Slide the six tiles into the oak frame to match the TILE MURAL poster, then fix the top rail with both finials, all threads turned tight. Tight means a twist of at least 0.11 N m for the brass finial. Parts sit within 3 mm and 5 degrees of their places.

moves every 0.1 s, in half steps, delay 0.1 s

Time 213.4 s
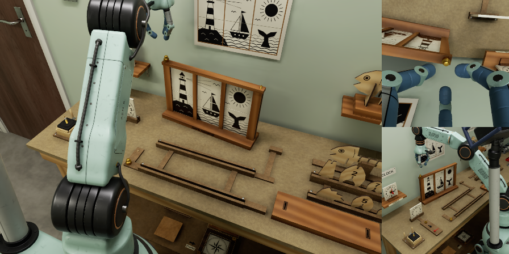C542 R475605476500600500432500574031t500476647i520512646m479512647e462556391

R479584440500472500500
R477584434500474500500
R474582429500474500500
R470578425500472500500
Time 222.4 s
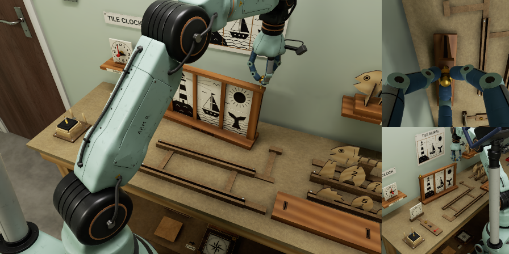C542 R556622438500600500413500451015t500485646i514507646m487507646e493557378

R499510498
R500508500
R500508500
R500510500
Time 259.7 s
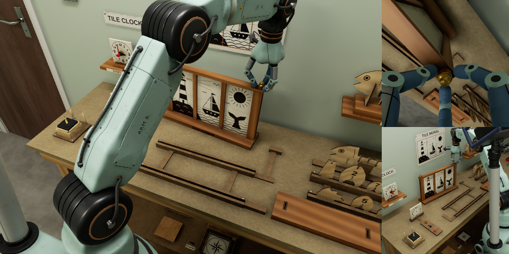C542 R556627438500600500599500485027t500478647i518511646m482510646e493557378

hold
Rt500503499
Rt500507499i497498500m504498500
hold
R498500501t500505500
Rt500499500i497498500m504498500
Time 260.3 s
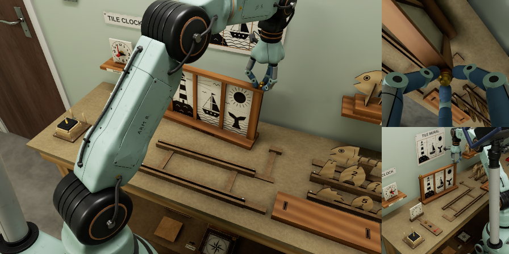C542 R556627438500600500599500485019t500484647i516509646m485509646e493557378

Ri497498501m500500501
Ri497498501
Rt500503499i499499499m503498498
Rt500506498i495497496m507496496
Rt500508497i492496495m510494495
Rt500506498i493496496m508495496
hold
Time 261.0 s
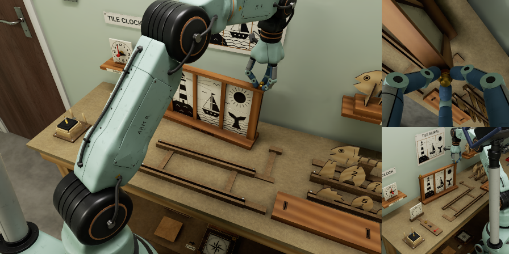C542 R556627438500600500599500485015t500485646i514508646m486509646e493557378

hold
Rt500506497m508495496
hold
Ri493497497
hold
Rt500506497i492496496m509494495
hold
Rt500507497
hold
Ri491496496m510494495
R500500500500510500500t500513494i485492491m516490490
R500500500500526500500t500518490i478488486m523486485
R500500500500536500500t500519490i478488485m523485484
R500498500500540500500i477489485m523484483
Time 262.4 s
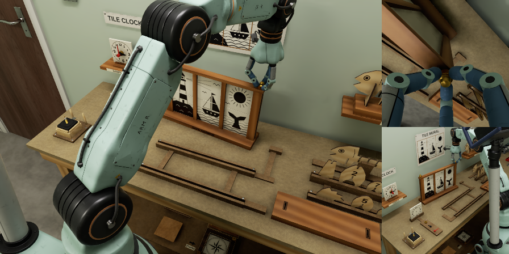C542 R556627438500600500595500469014t500486646i513505645m488510646e493557378

R500498500500530500500t500518490i477491486
Rt500512494i483497492m515485490
Rt500513493i481497491m515483489
Rt500515492i479496489m518482487
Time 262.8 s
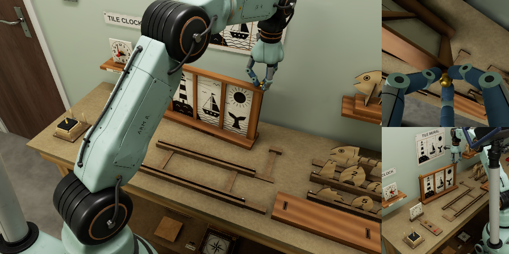C542 R556627438500600500590500457014t500486646i514506646m488510646e493557378

Rt500518490i476493485m522481483
R500500500500510500500i476492485
R502500499500526500500
R500500500500538500500m523484483
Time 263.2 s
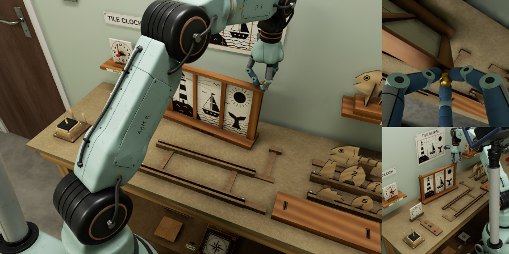C542 R556627438500600500586500449013t500486646i512508645m487508646e493557378

R500498500500540500500
R500498500500528500500
R500500500500512500500
hold
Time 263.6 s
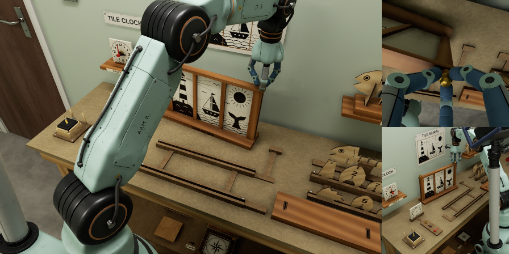C542 R556627438500600500574500433013t500486646i513507645m488509646e493557378

hold
R500500500500504500500
R500498500500516500500
R500498500500526500500
R500500500500518500500t500518489m521481483
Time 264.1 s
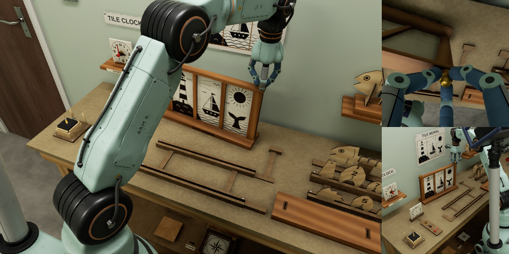C542 R556627438500600500569500427013t500486646i513507645m488510646e493557378

hold
Ri476493485
hold
R500498500500504500500
R500498500500510500500
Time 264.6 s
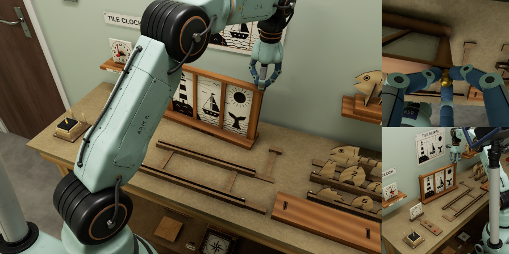C542 R556627438500600500565500424013t500486645i513507645m488510646e493557378

R502500499500514500500
R502500499500510500500i475494485m520480483
R500498500
hold
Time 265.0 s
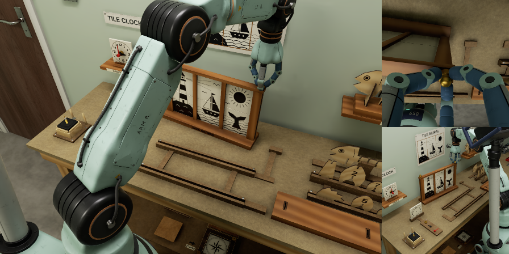C542 R556627438500600500560500420013t500486645i513507645m488509646e493557378

hold
Rt501513493i483494491m516487489
Rt500504499i494499498m504495498
Rt500499500i501501500m499500500
Rt500497500i502502500m497501500
Rt500495500i504503500m495502500
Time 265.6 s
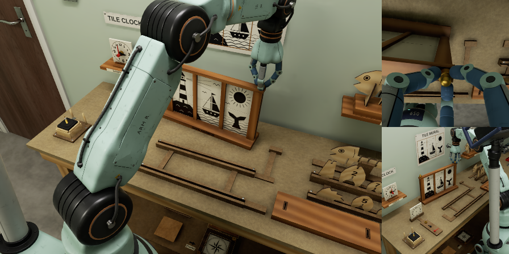C542 R556627438500600500559500420018t500484646i515507646m487511646e493557378

Rt500492500i506504500m493502500
Rt500494500i505504500
hold
R500498500t500499500m498500500
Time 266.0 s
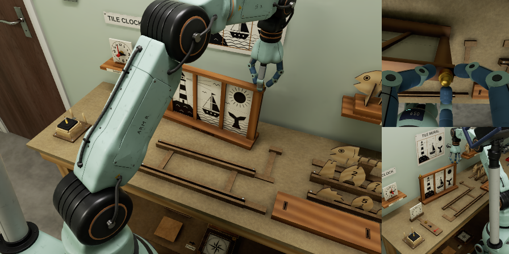C542 R556627438500600500559500419031t500477646i520511646m480513646e493557378

R500488500
R499474498t500499501i501500501m499500500
R496454495
R489440489t500496500i503502500m496502500
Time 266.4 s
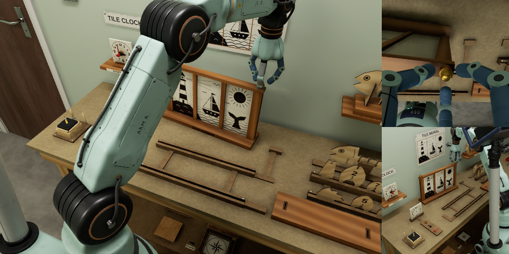C542 R555621438500600500559500419033t500476647i522512647m479513646e492556377

R472442471t500496500i503502500
R455452454t500494500i505504500m494503500
R442462444t500494500i505503500m494503500
R437468437t500494500i506503500m494503500
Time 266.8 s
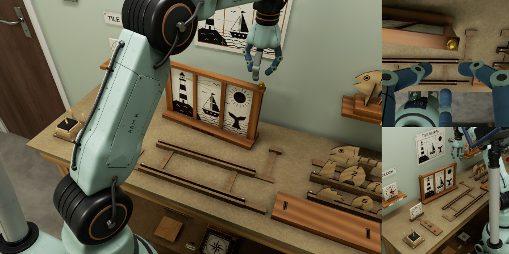C542 R546610429501600501559500419045t500469647i526515647m474515646e483547369

R436472436t500493500i507504500m494503500
R437472437t500494500m495503500
R443476443t500493500i506504500m494504500
R452480451t500494500i505503500m494503500
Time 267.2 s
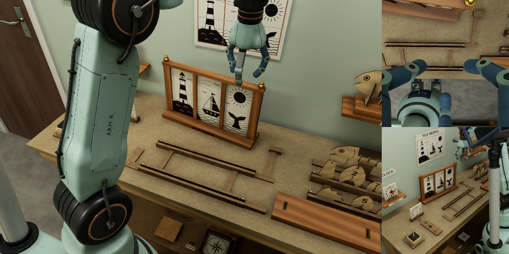C542 R533604416501600501559500419060t500461647i533519647m467519647e469537356

R466484466
R479490479
R489496489
R495496496
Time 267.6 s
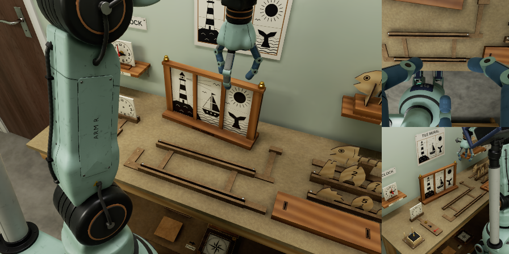C542 R527602410500600501559500419069t500458647i536521647m463521646e463535351

hold
R500500500
hold
hold
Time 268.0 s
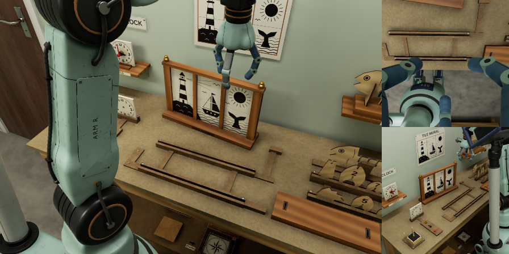C542 R527602410500600500559500419069t500458647i536521647m463521646e463535351

hold
hold
hold
hold
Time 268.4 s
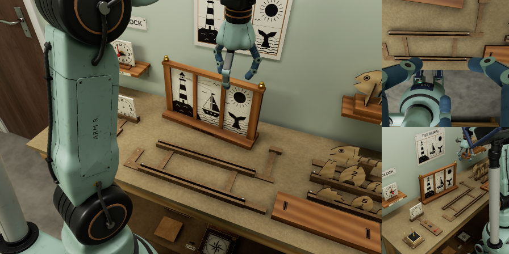C542 R527602410500600500559500419069t500458647i536521647m463521646e463535351

hold
hold
hold
hold
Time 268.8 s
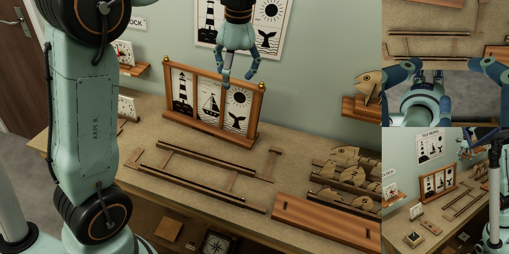C542 R527602410500600500559500419069t500458647i536521647m463521646e463535351

done
